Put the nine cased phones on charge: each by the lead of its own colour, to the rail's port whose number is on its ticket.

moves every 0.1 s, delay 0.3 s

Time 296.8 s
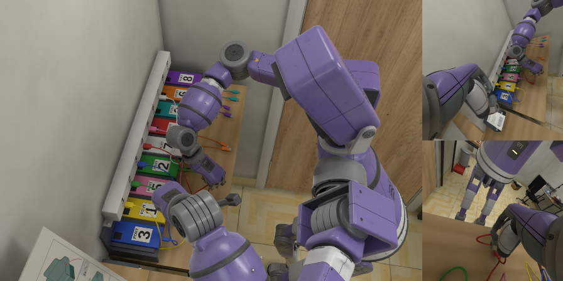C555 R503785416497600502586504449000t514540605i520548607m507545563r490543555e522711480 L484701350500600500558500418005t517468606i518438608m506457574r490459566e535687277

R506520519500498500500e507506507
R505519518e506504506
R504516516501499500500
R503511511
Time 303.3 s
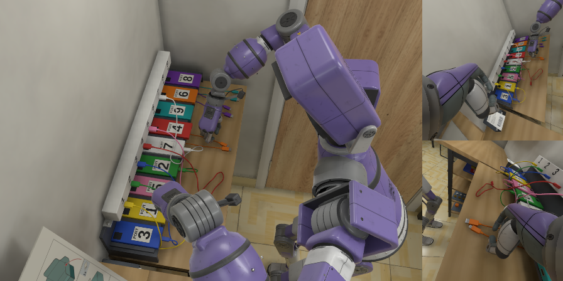C555 R505796470510600501452506413005t517533607i518562608m506543574r490540566e568709515 L483701350500600500558500418005t517468606i518438608m506457574r490459566e535687277

R507508496499499500500
R504510498
R502509500
R500507500
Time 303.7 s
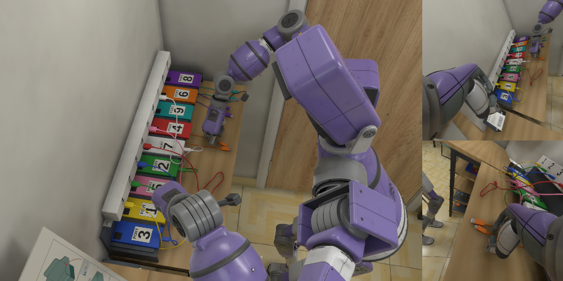C555 R508799469509600501453505412005t517533607i518562608m506543574r490540566e569710515 L484701350500600500558500418005t517468606i518438608m506457574r490459566e535687277

R500504500
hold
hold
R500501500
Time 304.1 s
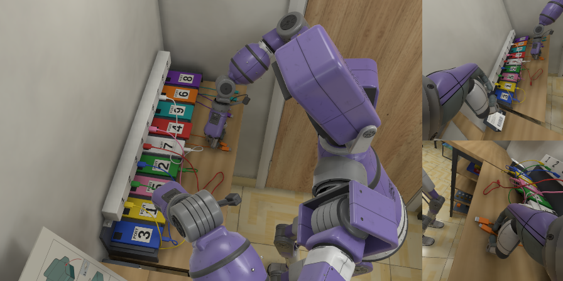C555 R509803468509600500453504412005t517533607i518561608m506543574r490540566e569712514 L484701350500600500558500418005t517468606i518438608m506457574r490459566e535687277

R500502500
R500503500
hold
Ri499500501
R501503501
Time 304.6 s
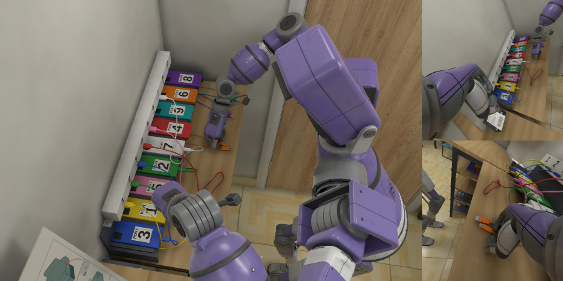C555 R509803468509600500453504412005t517533607i518561607m506543574r490540566e569712514 L484701350500600500558500418005t517468606i518438608m506457574r490459566e535687277

hold
Ri499500502
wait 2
Rt500505500i500495501
R500503501
R501502501i501495500
R501502502i501495500
Rt500501500i501495500
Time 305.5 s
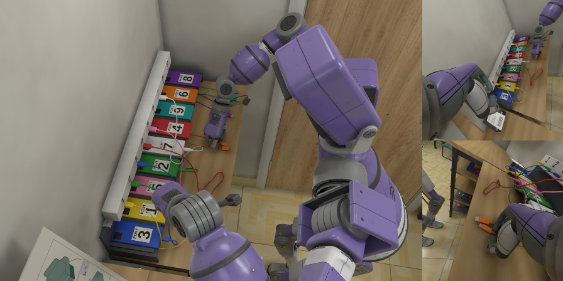C555 R509803468508600500453504412001t517535607i518559608m506543574r490540566e569712514 L484701349500600500558500418005t517468606i518438608m506457574r490459566e535687277

R501502501501499500500t500501500i500495500
R501502501t500499500i500499500
Rt500502498i500497498m500500499
Rt501504497i501495497m500500497r500500497
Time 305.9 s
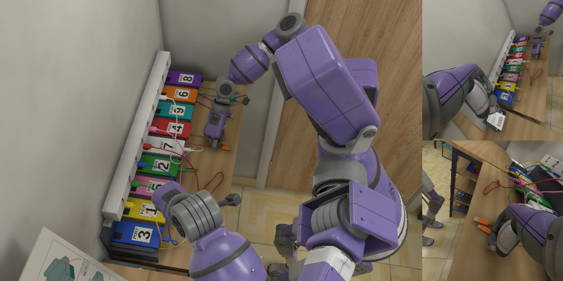C555 R509803468508600500453504412000t517538607i519555609m506543574r490540566e569712514 L484701350500600500558500418005t517468606i518438608m506457574r490459566e535687277

hold
Rm500500497r500500497
Rm500500497r500500497
Rt500504498m500500497
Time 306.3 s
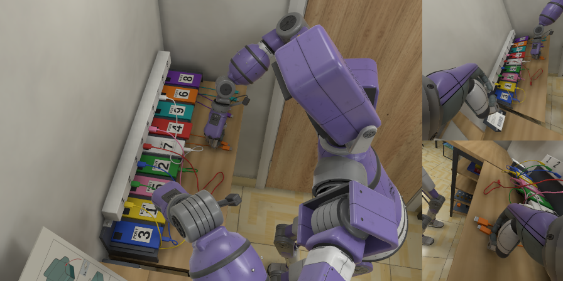C555 R509803468508600501454504411000t517538606i519554608m506543573r490540566e569712514 L484701350500600500558500418005t517468606i518438608m506457574r490459566e535687277

Rt500505498i501495498m500500497r500501497
Ri501494497m500500497
Rt500506497m500500497r500501498
Rt501507497i502493496m500500497r500501498
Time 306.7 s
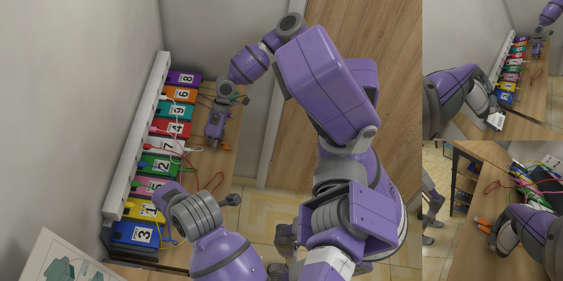C555 R509803468508600501454504411000t518538606i519553608m506543569r490540561e569712514 L484701350500600500558500418005t517468606i518438608m506457574r490459566e535687277

hold
Ri501493496m500501498r500501498
hold
hold
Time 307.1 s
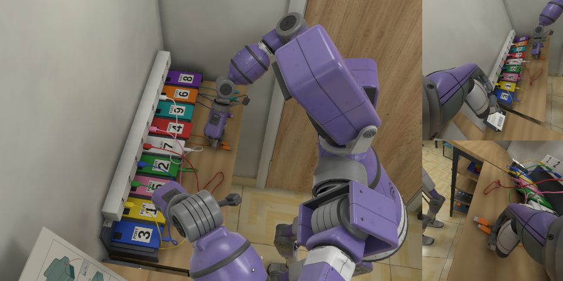C555 R509803468508600501454504411000t518538606i519553608m506544566r490542559e569712514 L484701350500600500558500418005t517468606i518438608m506457574r490459566e535687277

hold
Rm500501499r500501499
R500500500
R500500501
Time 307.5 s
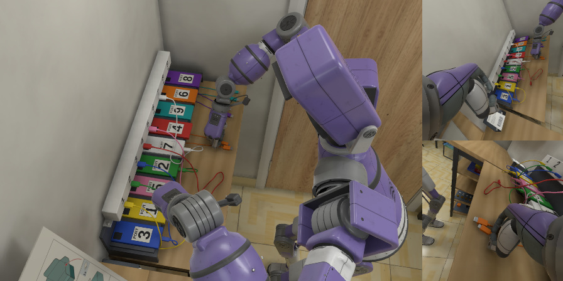C555 R509803468508600501454504411000t517538606i519553608m506544564r490543557e569712514 L484701349500600500558500418005t517468606i518438608m506457574r490459566e535687277

R499498501
R499494501t501505497i501495497
R499488501500502500500t501503498i501497498
R499482502500505500500m500499502r500499501
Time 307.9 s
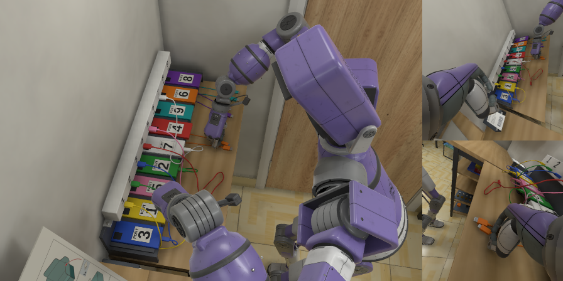C555 R509803468508600501454505411000t517538606i519553608m506545563r490543556e569712515 L484701350500600500558500418005t517468606i518438608m506457574r490459566e535687277

R499478505500510500500r500499502
R497474508500516500500m500499502
R496473512500522501500
R496473514501526501500
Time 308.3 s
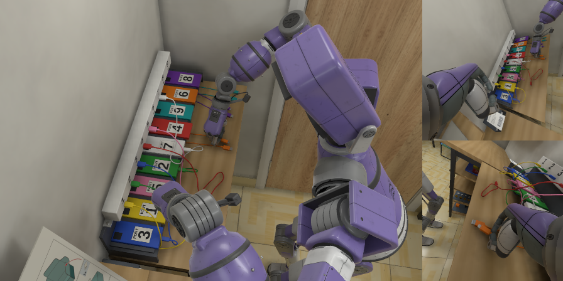C555 R509798469508600501451505413000t518538606i519553608m506545563r490543556e571710515 L483701350500600500558500418005t517468606i518438608m506457574r490459566e535687277

R495472515501529500500i500496498m500500501
R494471516501531500500t500504498
R494474516501531501500t501505498i501495498m500500499r500500499
R493478517501532501500t500506497i501494497m500501498
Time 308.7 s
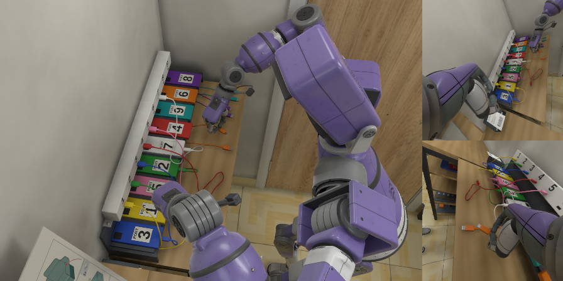C555 R507785475507600499423505436000t518538606i519553608m506544565r490543558e584705517 L484701350500600500558500418005t517468606i518438608m506457574r490459566e535687277

R492485517501531500500t501507497r500500498
R490492517501530500500t501508496i501493495
R490497516501531500500m500500499r500501499
R491499516501531500500t501507496i502493496
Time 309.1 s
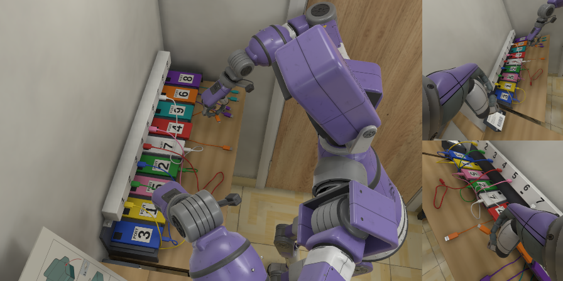C555 R505775481505600498404505472000t518538606i519553608m506544564r490543557e591704518 L484701350500600500558500418005t517468606i518438608m506457574r490459566e535687277

R493500516502531500500t501506497i501494497
R496500516502531500500t501507496i501493496e486497500
R499500515501531500500e484496499
R501500515501531500500t501508496
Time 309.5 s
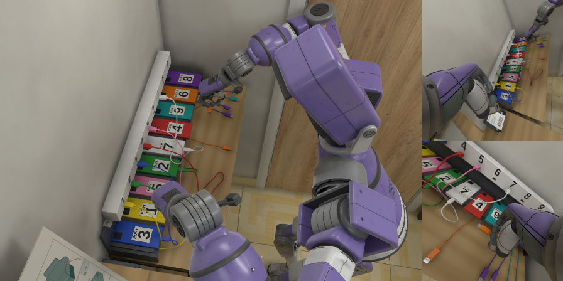C555 R501773488504600497402505517000t517538606i519553608m506545563r490543556e588704518 L483701350500600500558500418005t517468606i518438608m506457574r490459566e535687277

R504504514501530499500
R505507514501530499500t501507496
R507510514502531499500t501507496
R508513514502531499500
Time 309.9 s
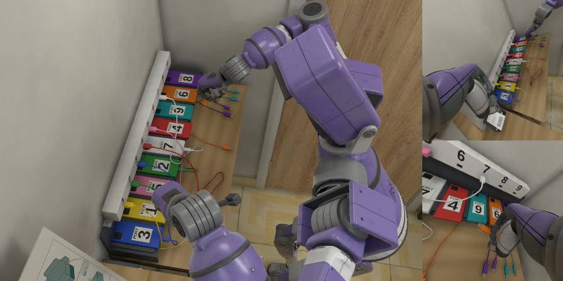C555 R500773496503600497423504564000t517538606i519553608m506545563r490543556e581703517 L483701350500600500558500418005t517468606i518438608m506457574r490459566e535687277

R508516513501530499500i502493496
R509517513500530499500t501506497i501494496
R508516513500529499500i501494497e481503495
R506516513501528499500t501503498i500496498
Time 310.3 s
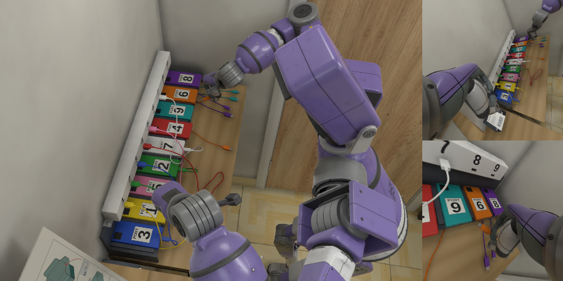C555 R503777501503600498455504589000t517539606i519553608m506545563r490543556e575704516 L483701350500600500558500418005t517468606i518438608m506457574r490459566e535687277

R501514510501525499500t501504498m500500501r500499501
R497513507500521499500m500500502r500499502
R493510505500515499500
R491508503500511500500
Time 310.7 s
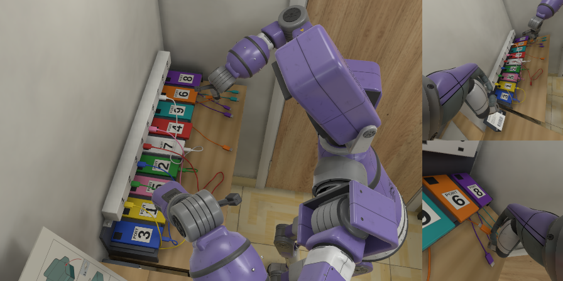C555 R506784507503600497497504600000t517538607i519552608m506545563r490543556e568706515 L484701350500600500558500418005t517468606i518438608m506457574r490459566e535687277

R492506502500508500500
R494503501500505500500m500499501
R497501500500503500500
R499501500r500499501
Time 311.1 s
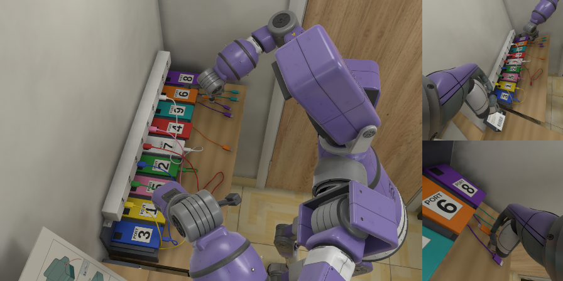C555 R503789509503600496524504597000t517538607i520552608m506545565r490542558e559709511 L483701350500600500558500418005t517468606i518438608m506457574r490459566e535687277

hold
hold
hold
hold
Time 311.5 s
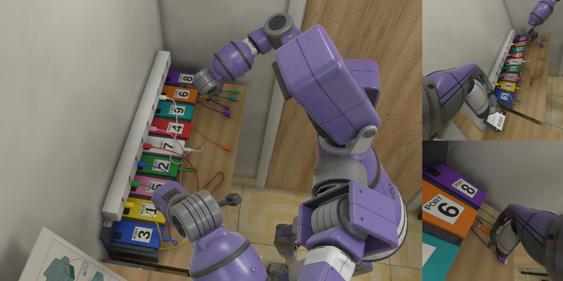C555 R502790510503600495527504596000t517538607i520552608m506544566r490542559e558710511 L483701350500600500558500418005t517468606i518438608m506457574r490459566e535687277

R499501500
R498502501
R497503501
R496503501499500501500
R496503501
R497503501499500500500
R497503500
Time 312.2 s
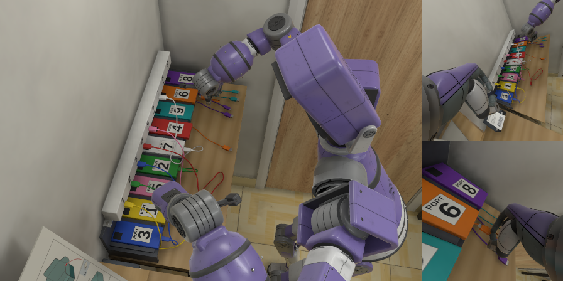C555 R501791510503600496527504596000t517538607i520552608m506544566r490541559e557710511 L483701350500600500558500418005t517468606i518438608m506457574r490459566e535687277

R497501500
R497499500
R498497499
R499496498
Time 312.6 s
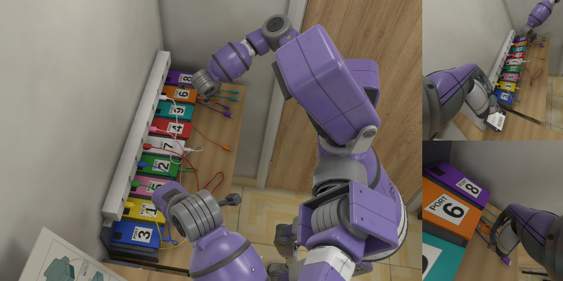C555 R500792510502600494527505596000t517538607i520552608m506544566r490541559e556711510 L483701350500600500558500418005t517468606i518438608m506457574r490459566e535687277

R500495498
R500497499
R500501500
R500504501
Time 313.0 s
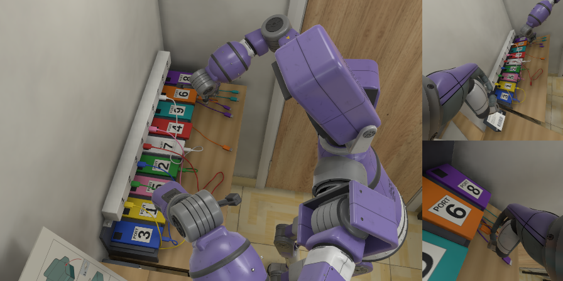C555 R499791509502600494527505596000t517538607i519552608m506544566r490541559e555710510 L483701350500600500558500418005t517468606i518438608m506457574r490459566e535687277

R500504502
R499502501
R499500500
R498498499
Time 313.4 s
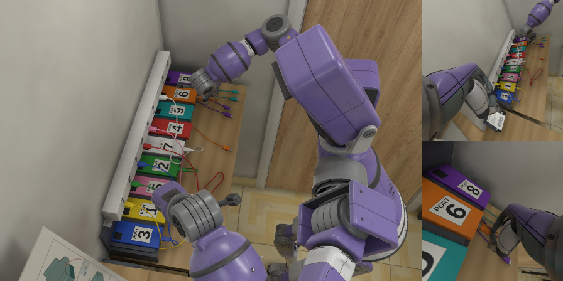C555 R499791510502600494527505596000t517538607i520552608m506544566r490541559e555710510 L483701350500600500558500418005t517468606i518438608m506457574r490459566e535687277

hold
R498498500499500499500e496496499
R498497501499499496500
R498496501498499493500
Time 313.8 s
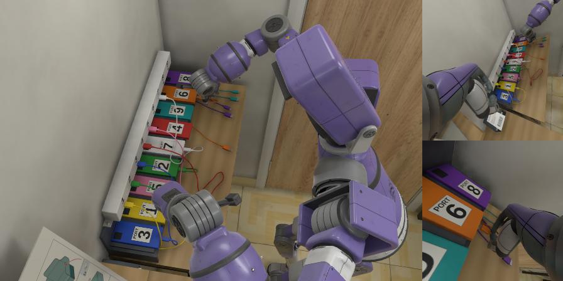C555 R499791510502600494527505596000t517538607i520552608m506544566r490541559e555711510 L484701350500600500558500418005t517468606i518438608m506457574r490459566e535687277

R498495501498499493500t501505497i500495497r500501499
R498495501498499493500t501506497m500501499
R498495501498499492500t501507496i501494496m500501498r500501498
R498496500499499494500i502493496
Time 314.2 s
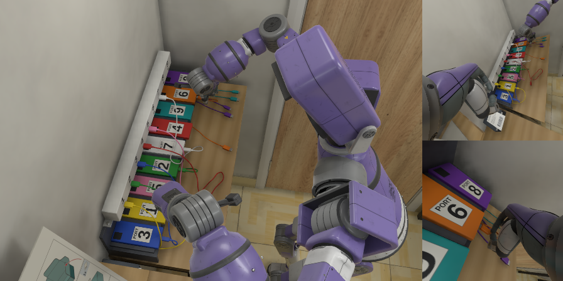C555 R499790510508599492527505596000t517538607i519552608m506544566r490541559e553709509 L484701350500600500558500418005t517468606i518438608m506457574r490459566e535687277

Rt502508495i502493495
Rt502508496m500500499r500501499
hold
hold
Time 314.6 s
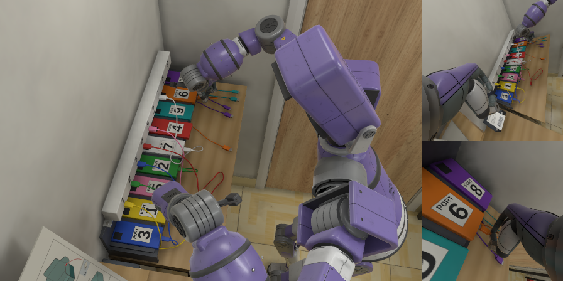C555 R499788510519598490526505596000t516538607i520552609m506545564r490543557e550709507 L484701350500600500558500418005t517468606i518438608m506457574r490459566e535687277

R500500500
R501500500
R505500499
R508500498t501506497i498494497
